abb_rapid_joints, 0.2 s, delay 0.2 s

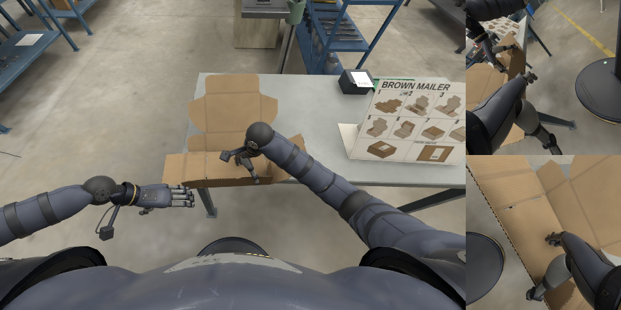R joints 31 19 -52 106 32 -99 28, 409 -52 841, -37 -22 -90, 79 44 -43, 96, tips 15 -18 120, 21 112 121, 4 110 122, -12 113 119, -28 110 99. L joints 0 74 -44 125 81 -37 -50, 279 217 821, 0 -4 -100, -17 98 -4, 96, tips 16 37 107, 21 -129 107, 4 -130 108, -13 -131 104, -31 -125 83. Torso joints 744. Base. Head 0 59. Camera 116 0 1440, 52 0 -85, 0 -100 0
T_ROB_R: MoveAbsJ [30.7,19.1,-52.2,106.5,31.7,-98.6,27.5], vmax, fine, tool0;
T_ROB_R: g_MoveTo 96.0;
T_ROB_R: Set_thumb [15.3,-17.6,119.8];
T_ROB_R: Set_index [21.1,111.8,120.8];
T_ROB_R: Set_middle [4.0,110.4,122.2];
T_ROB_R: Set_ring [-12.1,113.1,118.7];
T_ROB_R: Set_little [-28.0,109.8,98.6];
T_ROB_L: MoveAbsJ [0.4,73.8,-43.6,125.3,81.2,-37.1,-50.5], vmax, fine, tool0;
T_ROB_L: g_MoveTo 96.0;
T_ROB_L: Set_thumb [15.5,36.6,106.6];
T_ROB_L: Set_index [21.0,-129.3,107.4];
T_ROB_L: Set_middle [4.2,-129.8,108.4];
T_ROB_L: Set_ring [-12.8,-131.0,104.4];
T_ROB_L: Set_little [-31.0,-125.2,83.1];
Set_torso [743.7];
Set_base [0.0,0.0,0.0];
Set_head [0.1,58.6];

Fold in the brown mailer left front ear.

T_ROB_R: MoveAbsJ [30.8,18.7,-52.3,104.7,32.5,-98.5,26.7], vmax, fine, tool0;
T_ROB_R: Set_thumb [15.0,-16.5,120.2];
T_ROB_R: Set_index [21.0,112.0,120.7];
T_ROB_R: Set_middle [5.0,126.4,118.2];
T_ROB_R: Set_ring [-12.1,113.3,118.7];
T_ROB_R: Set_little [-28.5,110.2,98.4];
T_ROB_L: MoveAbsJ [8.8,70.0,-41.8,122.8,75.7,-50.0,-39.8], vmax, fine, tool0;
T_ROB_L: Set_thumb [14.9,36.5,106.6];
T_ROB_L: Set_middle [4.6,-129.4,108.5];
T_ROB_L: Set_ring [-12.6,-131.2,104.2];
T_ROB_L: Set_little [-31.1,-125.1,83.3];
Set_base [0.1,-0.1,0.0];
Set_head [0.0,58.6];
